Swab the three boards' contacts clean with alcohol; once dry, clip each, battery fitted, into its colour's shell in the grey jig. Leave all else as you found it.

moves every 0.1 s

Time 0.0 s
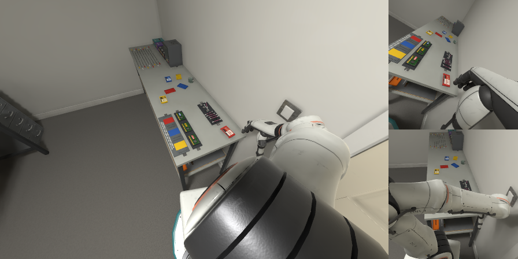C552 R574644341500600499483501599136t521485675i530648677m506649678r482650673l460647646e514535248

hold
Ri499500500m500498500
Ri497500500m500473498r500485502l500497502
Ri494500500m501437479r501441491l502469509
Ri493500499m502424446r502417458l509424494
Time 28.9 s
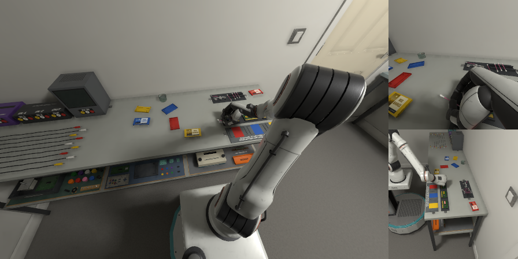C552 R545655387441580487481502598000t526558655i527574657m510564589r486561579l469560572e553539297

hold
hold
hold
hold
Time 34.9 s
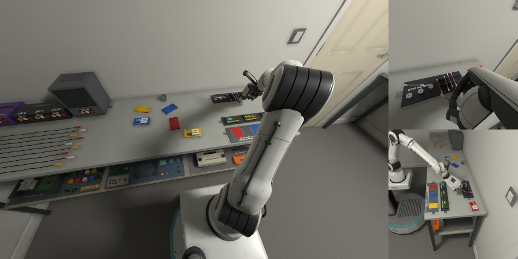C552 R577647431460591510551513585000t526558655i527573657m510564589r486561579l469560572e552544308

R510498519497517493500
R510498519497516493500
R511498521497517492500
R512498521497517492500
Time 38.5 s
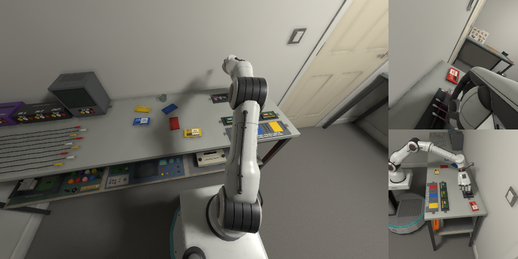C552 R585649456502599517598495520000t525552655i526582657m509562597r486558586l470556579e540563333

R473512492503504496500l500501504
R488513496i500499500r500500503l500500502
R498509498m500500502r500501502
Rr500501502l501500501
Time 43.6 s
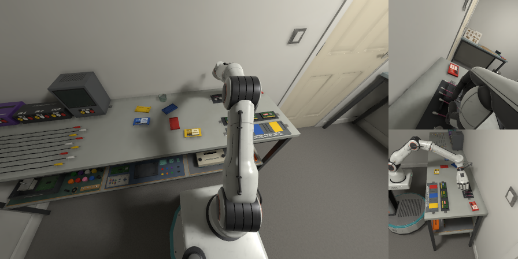C552 R575654454508598520598489514000t524552655i526581656m509562606r486557594l470556585e536563333

R499509498500499500500
R500506499
hold
R501505499
Rt501499501
Rt501499502
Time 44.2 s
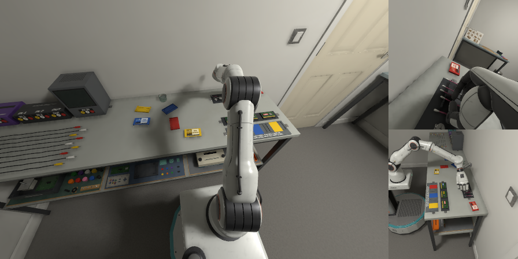C552 R575657454507598520598490515000t524553653i526581656m509562606r486557594l470556585e536563334

Rt501498502
Rt501498503
Rt501500502i500498500
Rt500502502i500496501
Rt500503501i500496500
Ri500495500
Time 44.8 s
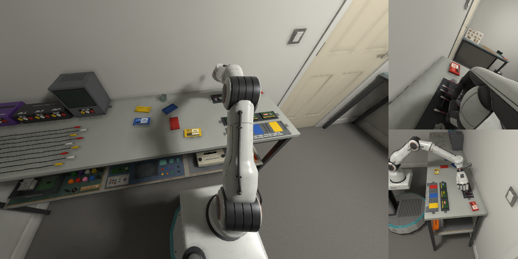C552 R575657454507598520598490515000t524555653i526578657m509561605r486557594l470556585e536563334

Rt500502501
Ri500497500
Rt500502502
Rt500502501
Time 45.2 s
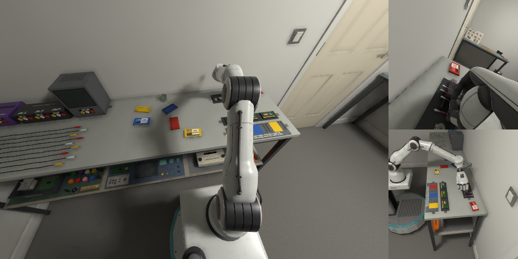C552 R575656454507598520598490515000t524557654i526576657m509561605r486557594l470556585e536563334

Rt500503501
hold
Rt500500501i500500499
Rt500496501i500503499
Rt500494501i500505499
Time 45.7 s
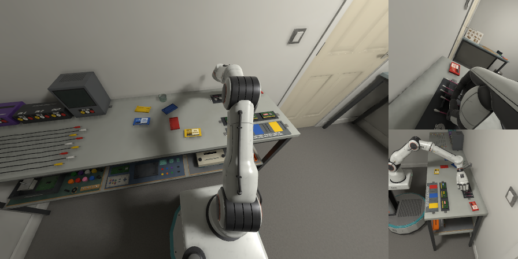C552 R575657454507598520598490515000t525558653i526577657m509562606r486557594l470556585e536563334

hold
Rt499493502i499503500
Rt499493503
Rt499493504
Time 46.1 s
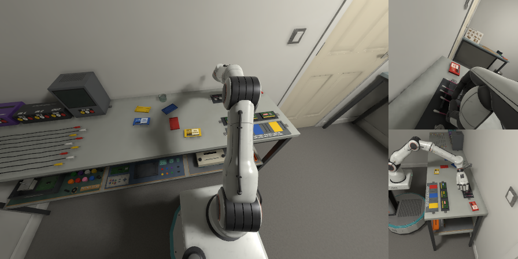C552 R575657454507598520598490515000t525555652i526581656m509562606r486557594l470556585e536563334

Rt499493504
Rt499492505
hold
Rt499492505
R499500498t499492505
R498497498t499491505
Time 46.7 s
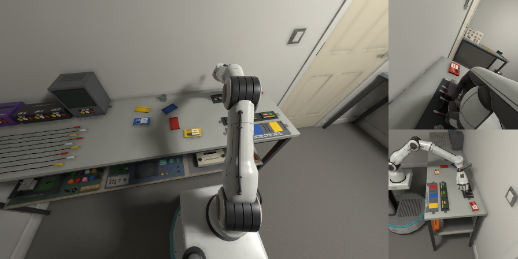C552 R575656454507598520598490515000t525551655i526581656m509562606r486557594l470556585e536563334

R499494499
R499493499
R500494499t500501500
Rt500505497
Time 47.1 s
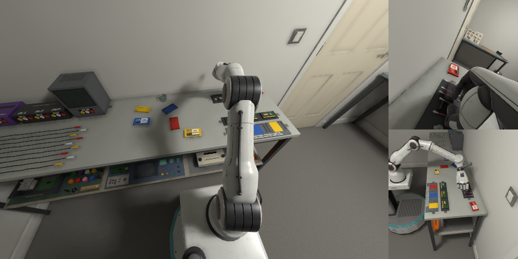C552 R575654454507598520598489515003t524547658i526581656m509562606r486557594l470556585e536562333

Rt501506497
hold
R500500499t500502499
R500504499500501500500
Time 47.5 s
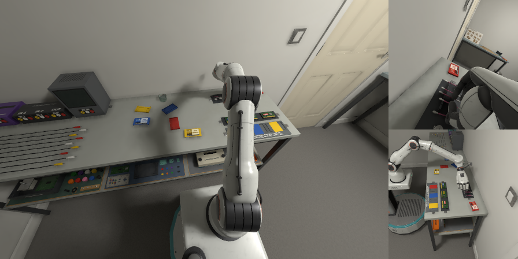C552 R575654454508598520598489515000t524552655i526581656m509562606r486557594l470556585e536562333

R500508499500502500500
R499508499
R499506499
R500505499
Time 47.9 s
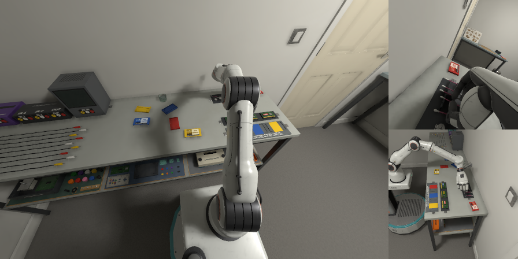C552 R575657454508598520599489513000t524553653i526581656m509562606r486557594l470556585e535564334

hold
Rt500498502
Rt500498503
R501504499
Rt501497503
Rt500499502i500498500
Rt500502502i500496501
Ri500495500
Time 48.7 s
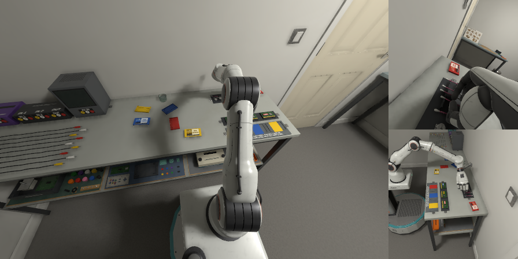C552 R575657454508598520599490513000t524555653i526579657m509561605r486557594l470556585e536564334

Rt501502502i501495500
Rt500502501i500496499
Rt500502501i500497500
Rt500502501i500499500
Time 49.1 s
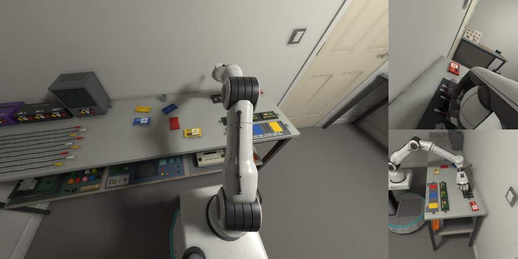C552 R575656454508598520599490513000t524557653i526576657m509561605r486557594l470556585e535564334

Rt500502501
Rt500502501
Rt500498501
Rt500497501i500500499
Rt500496501i500503499
Rt500495502i499505500
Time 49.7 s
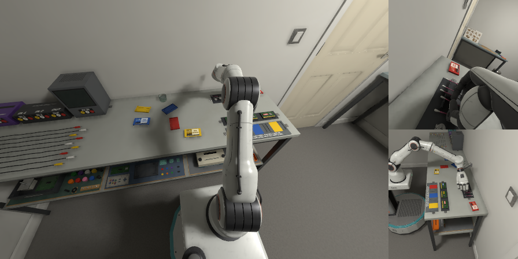C552 R575657454508598520599490513000t524556653i526577657m509562606r486557594l470556585e536564334

hold
Rt500495503
Rt500495503i500502500
Rt500494503i500502500
Ri500502500
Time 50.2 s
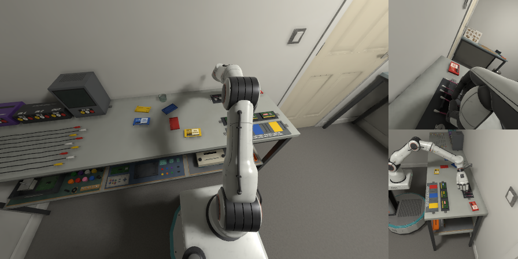C552 R575657454508598520599490513000t525555653i526581657m509562606r486557594l470556585e536564334

Rt499493504
Ri499500500
Rt499492505i500499500
R499500498
R499496498t499492505
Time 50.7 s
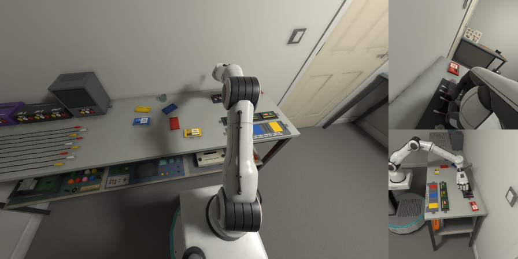C552 R575656454508598520599490513000t525552654i526581657m509562606r486557594l470556585e536564334

R499494499
R500492499
R500494499t499500500
Rt501504498
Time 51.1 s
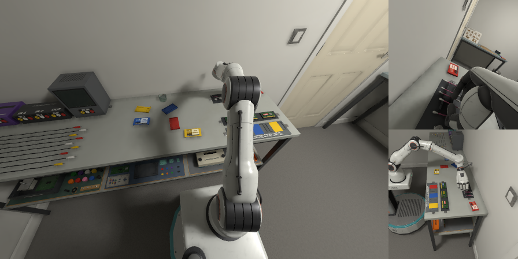C552 R575654454508598520599489513003t523547657i526581657m509562606r486557594l470556585e535563333

Rt501505497
hold
Rt500502499
R500504499
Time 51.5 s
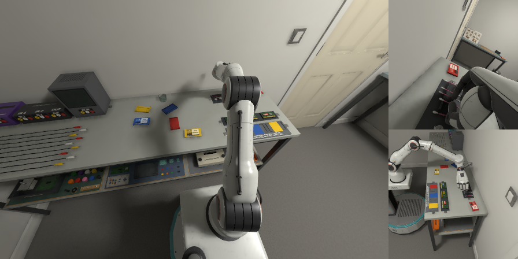C552 R575654454508598520599489513000t524551655i526581657m509562606r486557594l470556585e535563333

R500508499
R500509499
R500505499
R500505499
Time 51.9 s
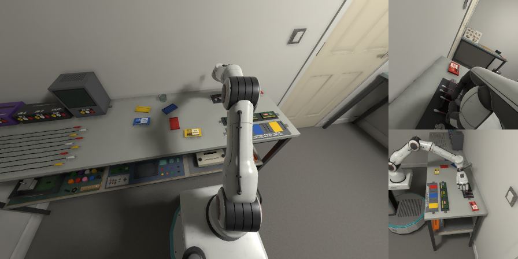C552 R575656454508598520599489513000t524553654i526581657m509562606r486557594l470556585e535564334

hold
R501505499
hold
Rt501498502
Rt501498503
Rt501499502i500497500
Rt500502502i500495500
hold
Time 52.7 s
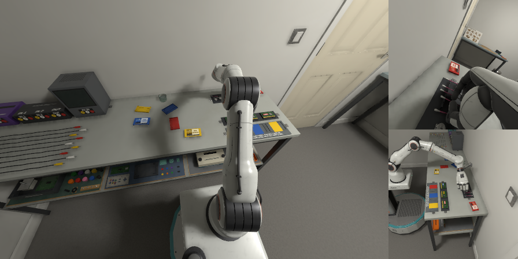C552 R575657454508598520599490513000t524554653i526578657m509561605r486557594l470556585e536564334

Rt500502502i500495500
Rt500502502
Ri500497500
Rt500502501i500500499
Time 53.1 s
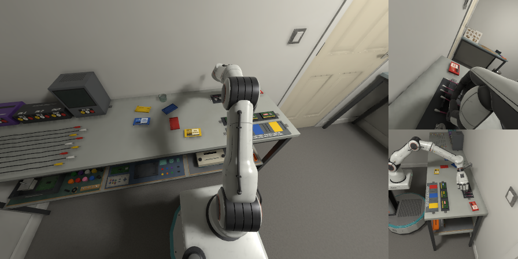C552 R575656454508598520599490513000t524557654i526576658m509561605r486557594l470556585e535564334

Rt500503501
hold
Rt500498501
Rt500501500i501495498m500500498r500501499l500500499
Rt500502499i501493497m500500497r500500497l500500497
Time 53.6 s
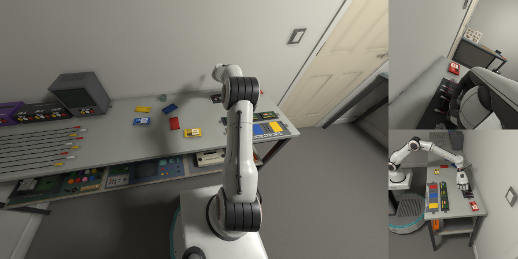C552 R575657454508598520599490513000t525558653i526577657m509562606r486557594l470556585e536564334

Rt500501500i501496498r500501498l500500498
Rt500497501i500502499m500500501r499500500l500499500
Rt499494502i499506500r500500502l500500502
Rt499494503m499500502r500500502
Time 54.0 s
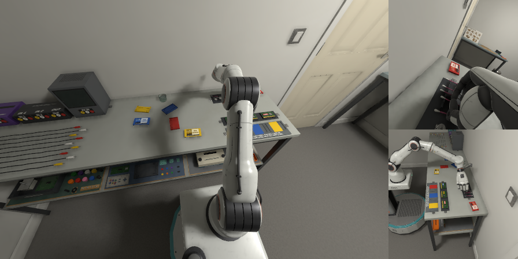C552 R575657454508598520599490513000t525558652i527576656m509562604r486557592l470555583e536564334

Rt499493504i499504501
Rt499492504
Rt499492504i499503501
Rt499491505
Rt499491505
Rt498490505i500502501
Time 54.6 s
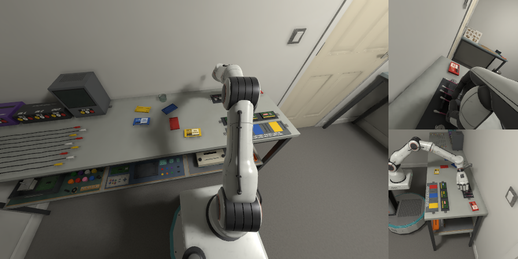C552 R575657454508598520599490513000t525555653i526582657m509562605r486557593l469556585e536564334

Ri501500500
R498500498t498490506m499500500
R498497498
R499494498
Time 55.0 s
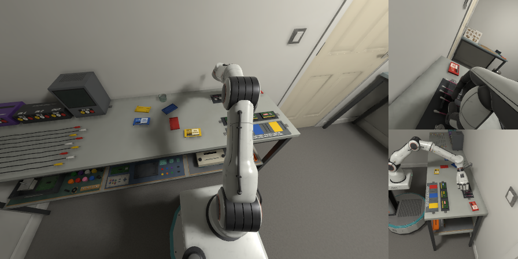C552 R575656454508598520599490513001t524549656i527582657m508562605r486557593l469556585e536563334

R500493499
R500494499t500498501
Rt501505497
Rt501507496
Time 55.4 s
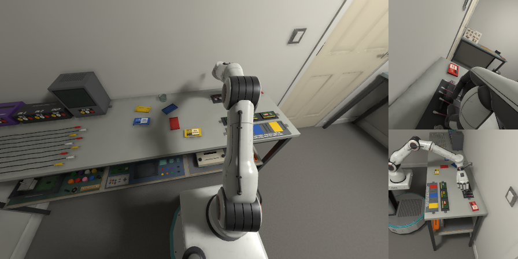C552 R575654454508598520599490513005t523545659i527582657m508562605r486557593l469556585e535563333

hold
R500500499
R500504499
R500508499500501500500
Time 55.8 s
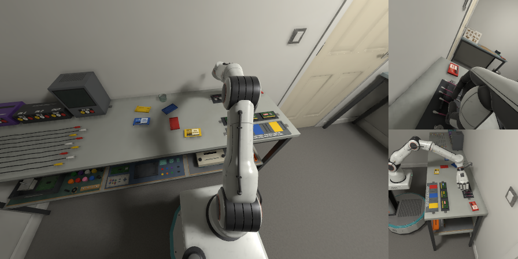C552 R575654454508598520599489513000t524552655i527582657m508562605r486557593l469556585e535563334

R500509499
R500505500
R501505499
R501505499
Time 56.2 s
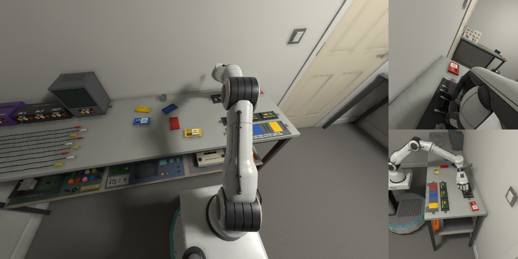C552 R575657454508598520599490512000t524553653i527582657m508562605r486557593l469556585e535564335

Rt501499502
hold
Rt501498503
hold
Rt501499502i500498500
Rt501502502i500495500
Rm501500500
Ri500495500
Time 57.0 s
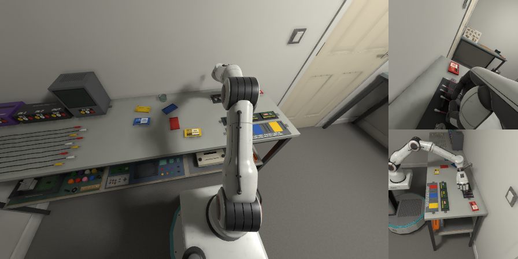C552 R575657454508598520599490513000t524555653i527579657m508562605r486557593l469556585e535564335

Rt500502502i500496500
Ri500496500
Rt500502501i500499499
Rt500503501
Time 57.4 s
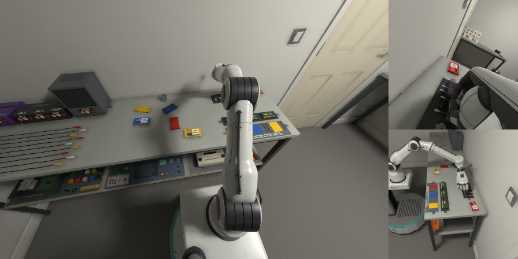C552 R575656454508598520599490513000t525557654i527576658m509562605r486557593l469556585e535564335

hold
Rt500499500i500497499
Rt500502499i501493497m500500497r500500497l501500497
Rt501504498i502491496
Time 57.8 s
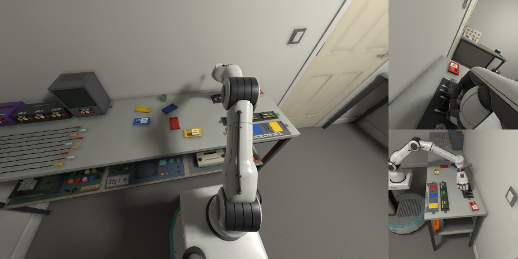C552 R575657454508598520599490512000t525558653i527575657m509562604r486557593l470556584e535564335

Rt500503499i501495497
Rt500498501i500502499m500500501r500500501l500500501
Rt499494502i498506500m500500503r500500503l500500503
Rt499493503i499507501
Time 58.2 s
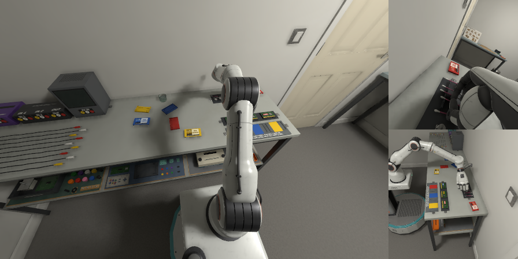C552 R575657454508598520599490512000t525558652i527577656m509562604r486557592l470556583e535564335

Rt499492504i499505501
Rt499492504
Rt499492504i499503501
Rt499491505
hold
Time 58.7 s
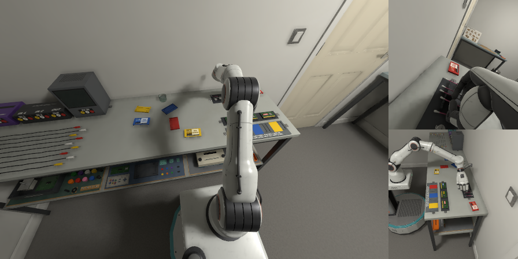C552 R575657454508598520599490512000t525555653i526582657m509562605r486557594l470556585e535564335

Rt498491505
Rt498491505i500499500
R499500498t498491505i500499500
R499497498t498491505
R499494499
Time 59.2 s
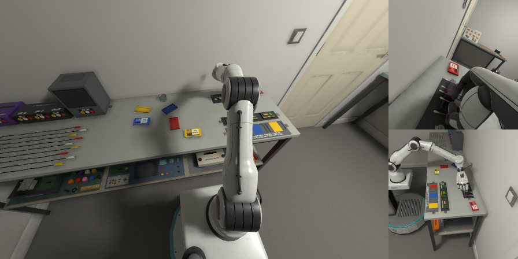C552 R575656454508598520599490512001t524549656i526582657m509562605r486557594l470556585e536564334

R499493499
R499494499t500498501
Rt501505498
Rt501507497
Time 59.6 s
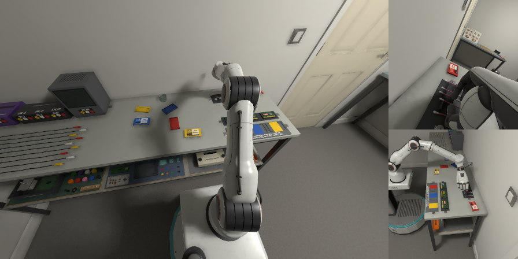C552 R575654454508598520599489512004t523546658i526582657m509562605r486557594l470556585e535563334

Rt501506497
R500499500
R500500504
R499502508
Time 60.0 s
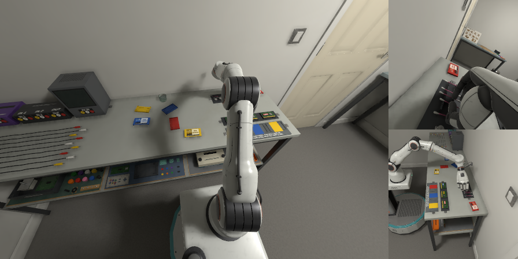C552 R575654455508598520599489512000t524552655i526582657m509562605r486557594l470556585e535564334

R499505506
R499506501501499500500
R500506499
R501504499
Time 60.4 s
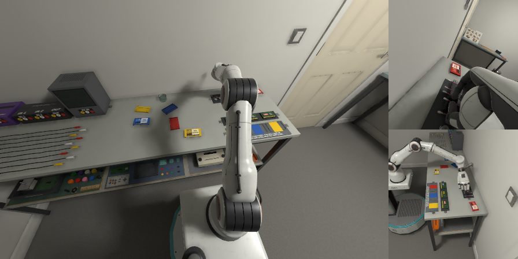C552 R575656456508598520599489513000t524552655i526582657m509562605r486557594l470556585e535566336

R500503499
R500501499
hold
Rm499500500
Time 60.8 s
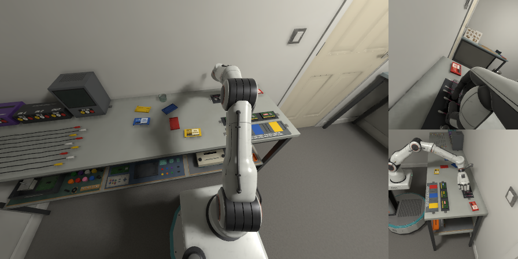C552 R575658456508598520599489513000t524552655i526581657m509562605r486557594l470556585e535566336

hold
hold
Ri501500500
Rt500502500i501498500
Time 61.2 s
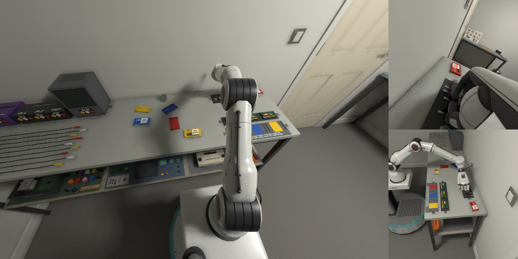C552 R575658456508598520599489513000t524552655i526581656m508562605r486557594l470556585e535566336

Rt500505500i501496500
hold
Rt500504500i500496501
Rt500499500i499500500
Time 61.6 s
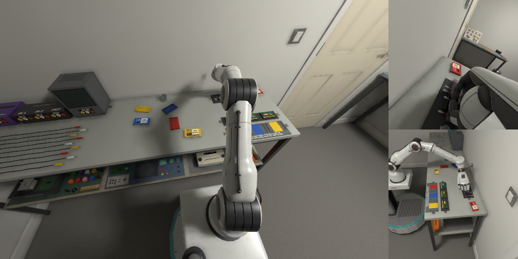C552 R575658456508598520599489513000t524557655i527578656m508562605r486557594l470556585e535566336

Rt500503498i500497498m500500499r500500499l500500499
Rt500504498i500496498m501500496r500500497l500500497
Rm501500496r500500496l501500496
Rm500500496r500500496
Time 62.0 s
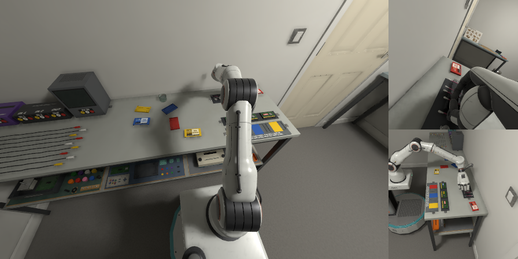C552 R575658456508598520599489513000t524558654i527575656m509562602r486557591l470556582e535566336

R500499499m500500497r500501497l501501498
R500492498t501503499
R501485494
R505482478500499502500l500500499
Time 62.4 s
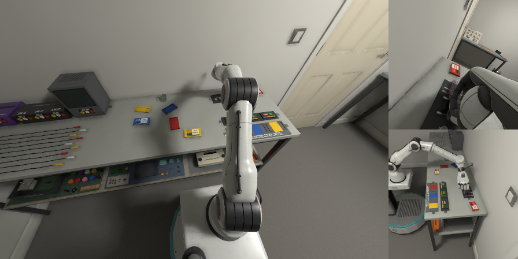C552 R575655455508598520599489513000t524559654i527575656m509562599r486558588l470557580e535564334

R510487460499498504500m500500499r499501499
R512496452499498504500m500501497r499501497l500500498
R510506456499498504500
R506513470
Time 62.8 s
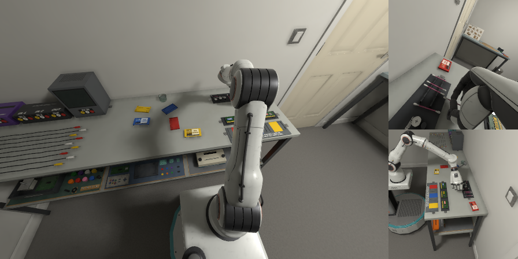C552 R578653440503598520599494516000t524559654i527575656m509562597r486559586l470557578e538550321

R504513487
R501509496m500499501r500500501
hold
Rm500500499r500500499
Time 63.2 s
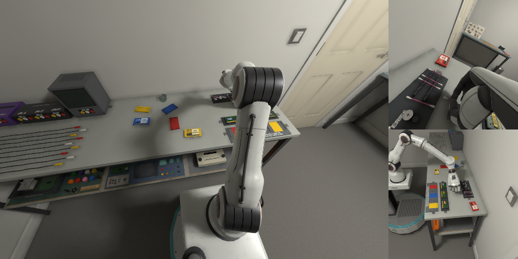C552 R579657434501598519599496516000t524559654i527575656m509562597r486558586l469557578e539550320

Rr500501498l501500499
R500500499m500500498
R499504500498502501500l500501499
R499507500496504501500
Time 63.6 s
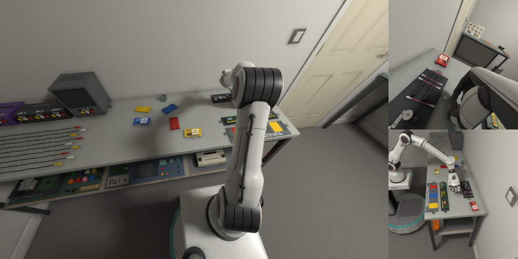C552 R579658435501598518599496515000t524559654i527575656m509562595r486559585l470557577e539550321

R499507500497503500500
R500506500
R500503500
R500502499
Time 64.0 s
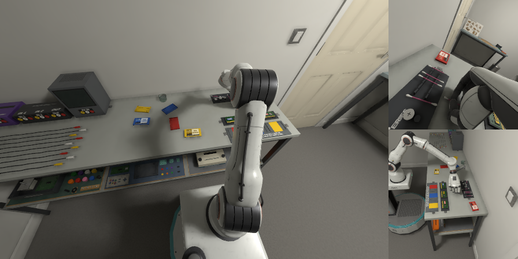C552 R579661435501599515599497513000t524559654i527575656m509562595r486559584l469558576e538553323

hold
Rr500500499
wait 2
Rt500501499i500499499
R500498499t500501500i500499500r500500501
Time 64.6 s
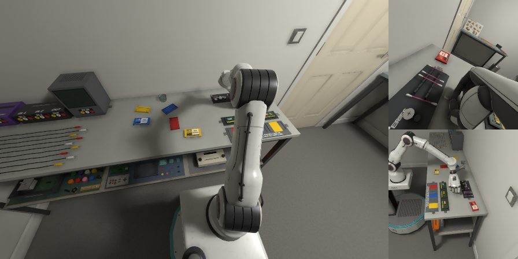C552 R579661435501599515599497513000t524559654i527575656m509562595r486559584l469558576e538553323

R500496499t500499500i500501500
R500493499t500498500i500502500
R500490499t500497500i500503500
R500488499t500495500i499505500m500500503r500499502l500499502
